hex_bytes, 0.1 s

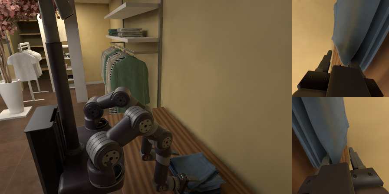R 260 792 708, 88 36 30, 35 -93 11, 54. L 189 792 924, 88 37 29, -35 93 -12, 54. Base. Camera 877, 0 36 93, 100 1 0

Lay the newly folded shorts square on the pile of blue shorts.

8037ED7C683F7FE7FF6C07FF8057BC7968108066C8800800800
